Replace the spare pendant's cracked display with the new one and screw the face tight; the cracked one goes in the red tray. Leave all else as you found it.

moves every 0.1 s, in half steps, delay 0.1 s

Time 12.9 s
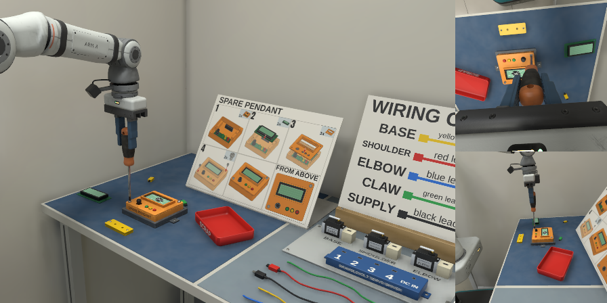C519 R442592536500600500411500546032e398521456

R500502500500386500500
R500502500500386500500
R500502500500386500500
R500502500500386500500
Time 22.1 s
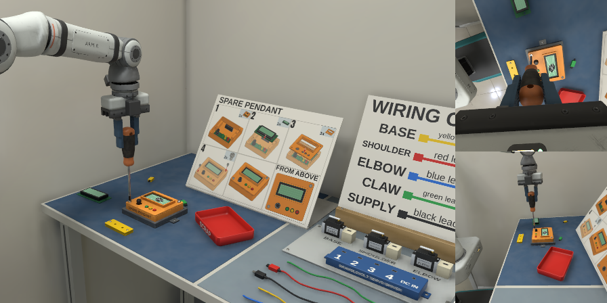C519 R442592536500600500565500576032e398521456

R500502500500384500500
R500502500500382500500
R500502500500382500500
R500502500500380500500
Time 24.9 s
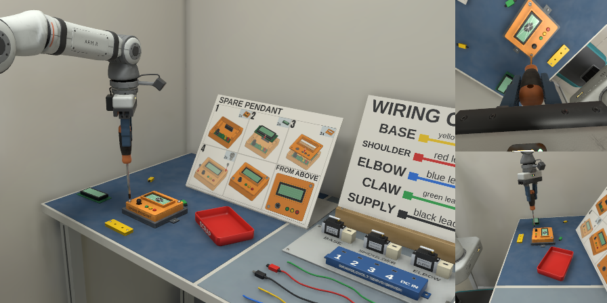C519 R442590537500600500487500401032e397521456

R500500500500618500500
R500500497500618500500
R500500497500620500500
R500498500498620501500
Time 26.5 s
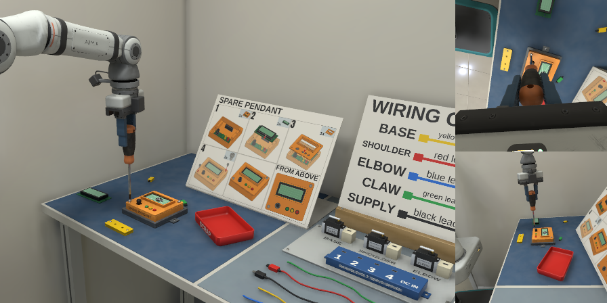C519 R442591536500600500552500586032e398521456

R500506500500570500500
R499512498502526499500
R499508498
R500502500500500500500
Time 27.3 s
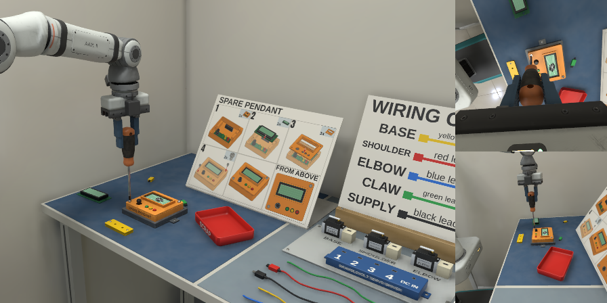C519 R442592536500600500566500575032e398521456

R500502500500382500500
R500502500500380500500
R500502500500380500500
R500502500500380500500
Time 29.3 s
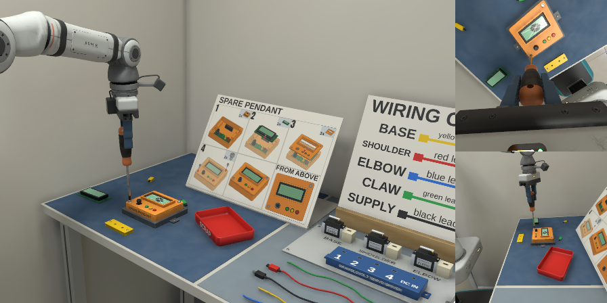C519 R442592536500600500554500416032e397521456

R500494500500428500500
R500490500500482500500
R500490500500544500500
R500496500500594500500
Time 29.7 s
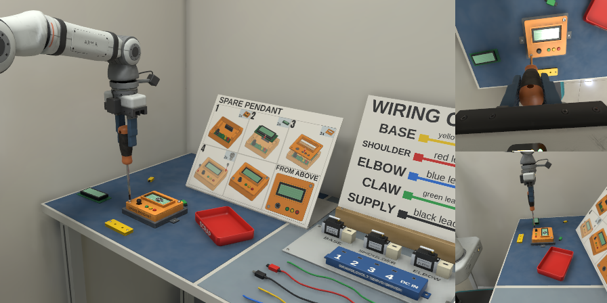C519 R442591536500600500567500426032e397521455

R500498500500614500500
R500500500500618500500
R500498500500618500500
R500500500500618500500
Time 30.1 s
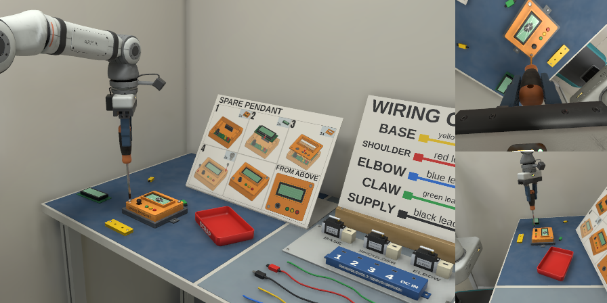C519 R442590537500600500487500401032e397521456

R500500500500618500500
R500500497500618500500
R500498497500620500500
R500498500500620500500
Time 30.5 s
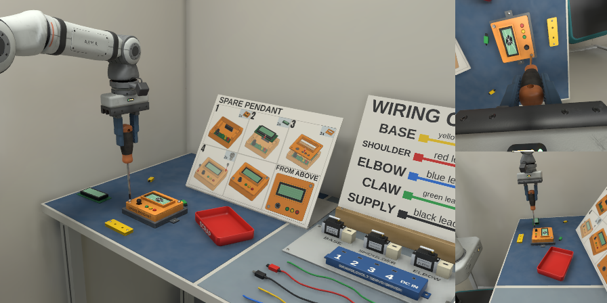C519 R442590536500600500415500448032e397521455

R500498500500618500500
R500500500500618500500
R499500498501618502500
R500500500501618502500
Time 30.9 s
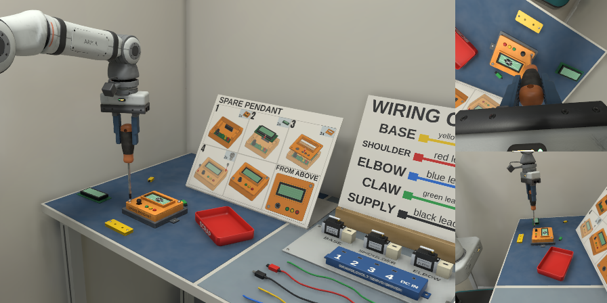C519 R442591536500600500406500533032e397521455

R500498500500620500500
R500498500500620500500
R499500498500618500500
R499500498500618500500
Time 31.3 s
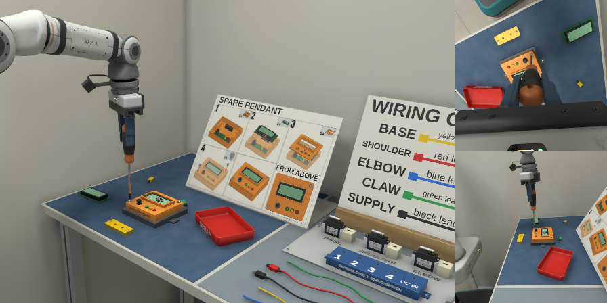C519 R442590536500600500466500594032e397521455

R500498500500618500500
R500498500500620500500
R500500500500620500500
R500502500500610500500
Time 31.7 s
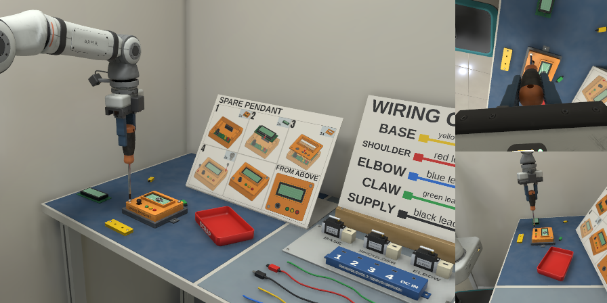C519 R442590536500600500552500585032e397521456

R500506500500568500500
R500510500500518500500
R500508500500456500500
R499502498500406500500
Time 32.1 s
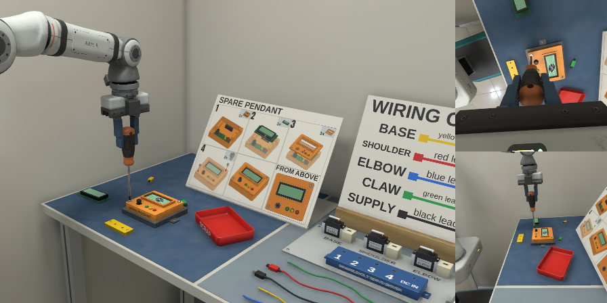C519 R442592536500600500565500576032e398521456

R500502500500384500500
R500502500500380500500
R500502500500382500500
R500502500500382500500
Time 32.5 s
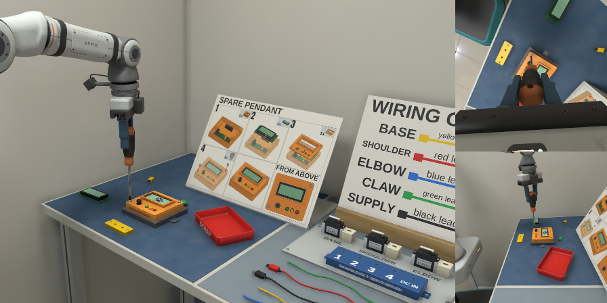C519 R442592536500600500484500599032e397521455

R500502500500380500500
R501502502500380500500
R501502502500382500500
R501502502500382500500
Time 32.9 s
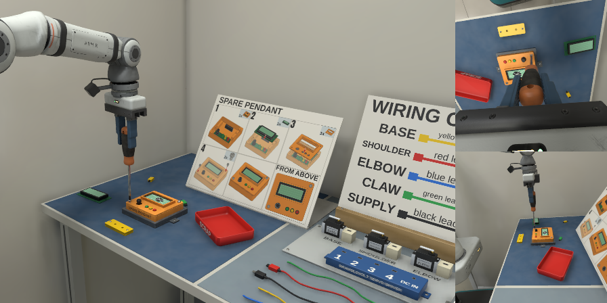C519 R442592536500600500413500550032e398521456

R500502500500380500500
R500502500500380500500
R500502500500380500500
R500502500500380500500
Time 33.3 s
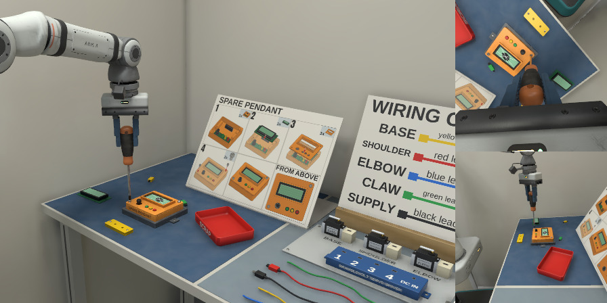C519 R442592536500600500407500464032e398521456

R500502500500380500500
R500502500500382500500
R500502500500382500500
R498502501500380500500
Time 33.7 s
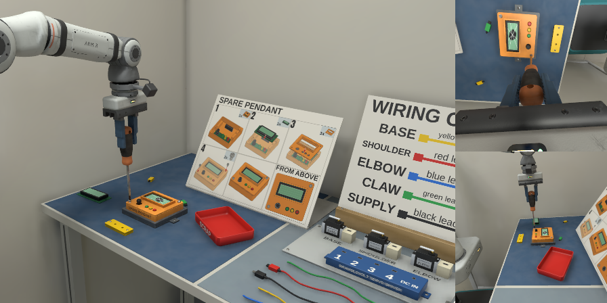C519 R442592536500600500469500405032e398521456

R498502501500380500500
R500502500500380500500
R500502500500382500500
R500502500500390500500
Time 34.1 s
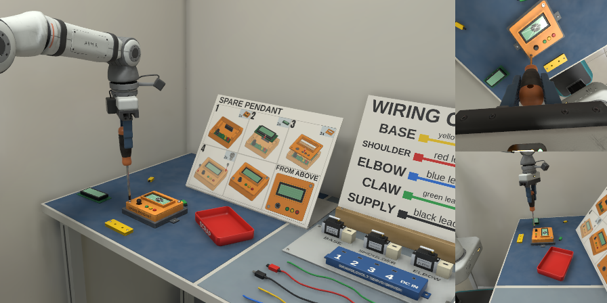C519 R442592536500600500554500416032e397521456

R500502500500430500500
R500502500500474500500
hold
hold
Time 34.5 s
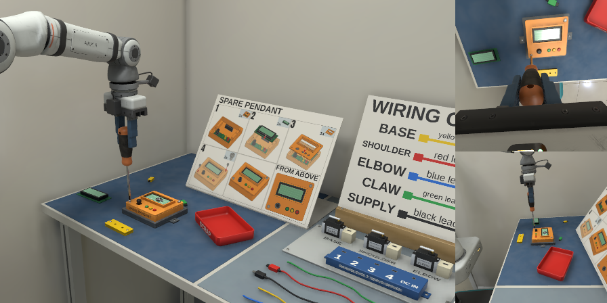C519 R442592536500600500578500437032e397521456

R500496500
R500490500500508500500
R500488500500550500500
R500494500500594500500
R500500500500614500500
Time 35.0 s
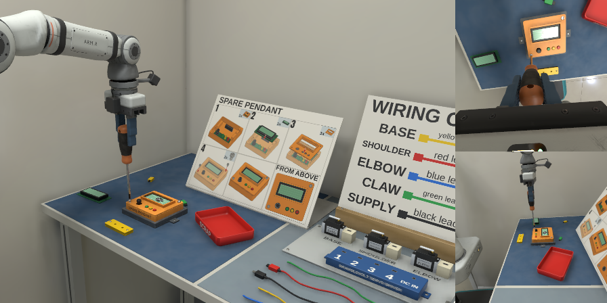C519 R442590536500600500559500419032e397521455

R500500500500618500500
R502498499500618500500
R502498499500618500500
R500500500500618500500
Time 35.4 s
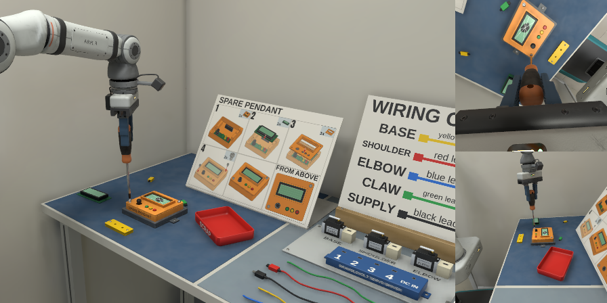C519 R442590536500600500476500403032e397521455

R500500500500618500500
R500500500500620500500
R500498500500620500500
R499498498500618500500
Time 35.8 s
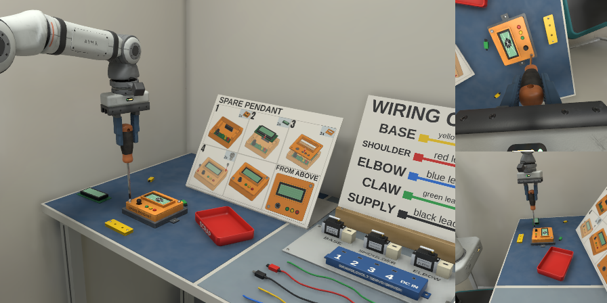C519 R443590536500600500409500458032e397521456

R499500498500618500500
R500500500500618500500
R500500500500618500500
R500498500500620500500
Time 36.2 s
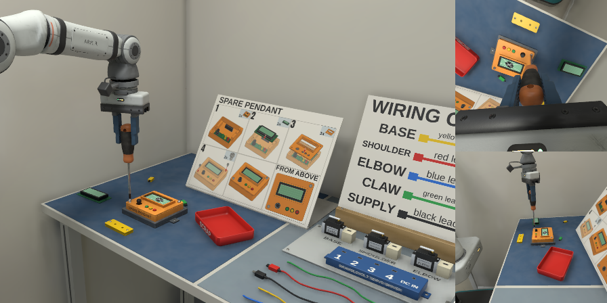C519 R442590536500600500410500543032e397521456

R499498498501620502500
R500500500501618502500
R500500500500618500500
R500498500500618500500
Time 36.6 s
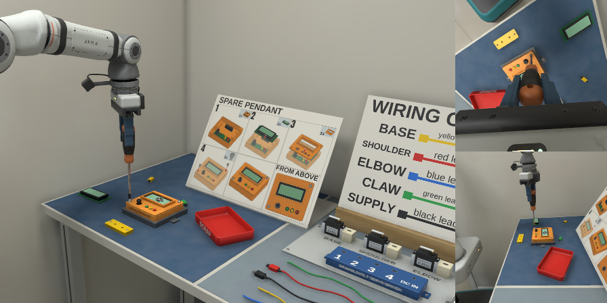C519 R442590536500600500477500597032e398521456

R500498500500618500500
R500498500500620500500
R500502500500612500500
R499506498500570500500
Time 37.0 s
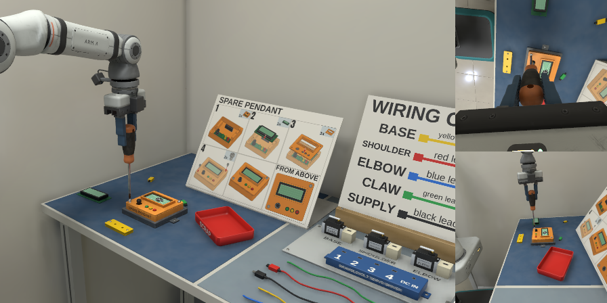C519 R442590536500600500561500579032e397521455

R499510498500516500500
R500508500500454500500
R500504500500406500500
R500502500500386500500
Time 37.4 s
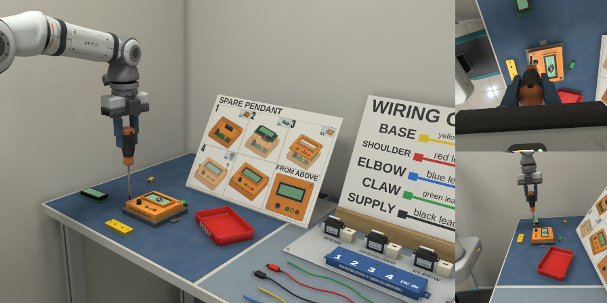C519 R442592536500600500557500582032e397521455

R500502500500382500500
R500502500500380500500
R500502500500380500500
R500502500500380500500
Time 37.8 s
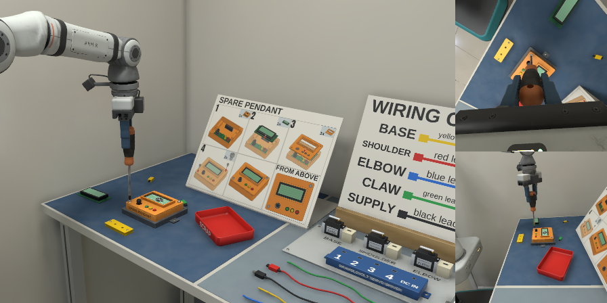C519 R442592536500600500473500596032e397521455

R500502500500380500500
R500502500500380500500
R501502502500380500500
R501502502500382500500
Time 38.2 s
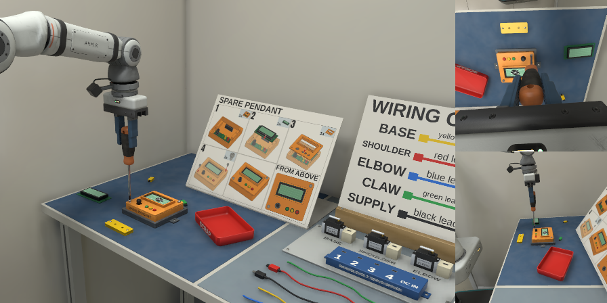C519 R442592536500600500408500540032e398521456

R500502500500382500500
R500502500500380500500
R500502500500380500500
R500502500500380500500
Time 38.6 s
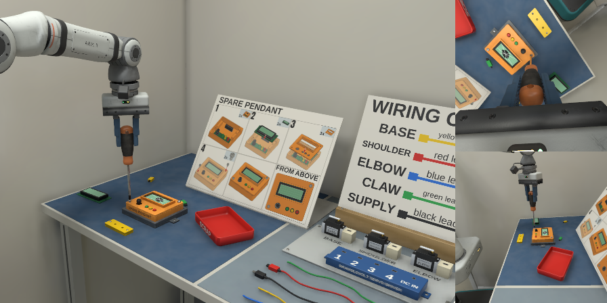C519 R442592536500600500411500454032e398521456

R500502500500380500500
R500502500500380500500
R500502500500380500500
R500502500500380500500
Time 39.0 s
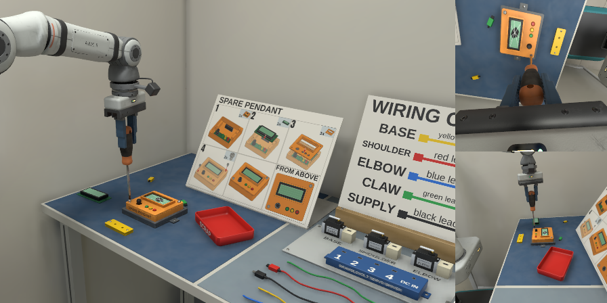C519 R442592536500600500480500402032e398521456

R500502500500382500500
R500502500500382500500
R500500500500388500500
R500494500500428500500
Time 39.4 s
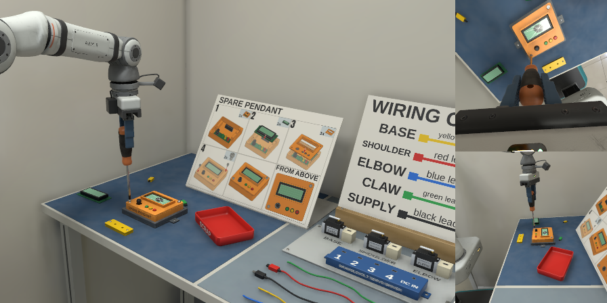C519 R442592536500600500563500422032e398521456

R500490500500482500500
R499490498500546500500
R499494498500594500500
R500498500500614500500
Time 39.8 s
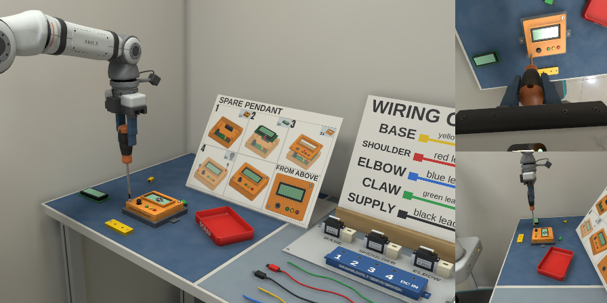C519 R442590536500600500560500420032e397521455

R500500500500618500500
R500500500500618500500
R500500500500618500500
R500498500500620500500
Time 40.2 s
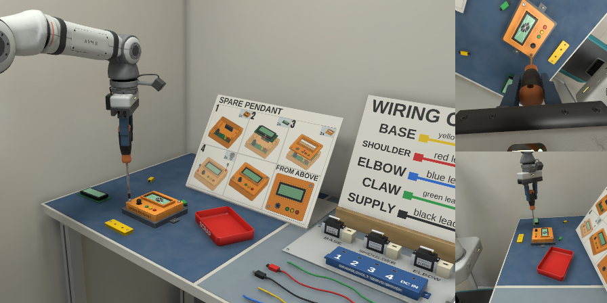C519 R442590536500600500476500403032e397521455

R500498500500620500500
R500500500498618501500
R502500499498618501500
R502500499500618500500
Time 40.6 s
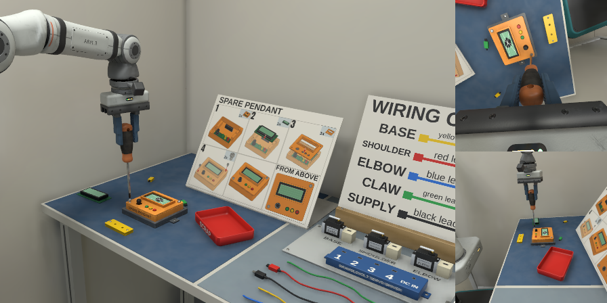C519 R442590536500600500409500457032e398521456

R499498498500618500500
R499498498500620500500
R500500500500620500500
R500500500500618500500
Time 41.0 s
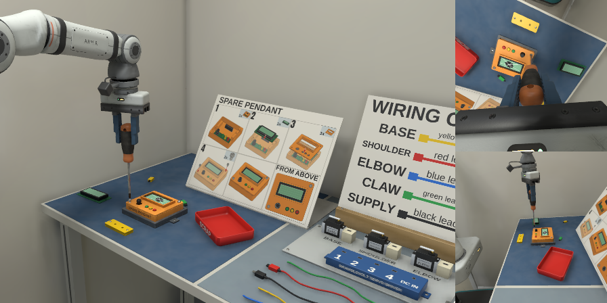C519 R442590536500600500410500544032e397521455

R500498500500618500500
R500498500500618500500
R500500500500618500500
R499500498500620500500
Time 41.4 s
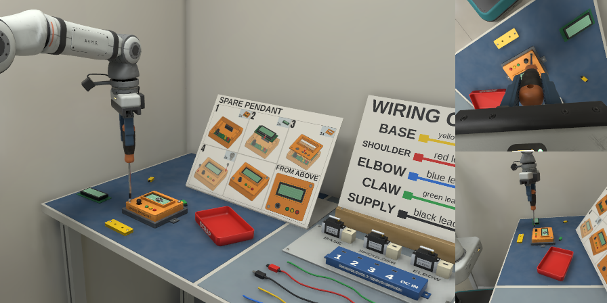C519 R442590536500600500477500597032e397521455

R500500500500620500500
R500498500500618500500
R500500500500610500500
R500506500500570500500
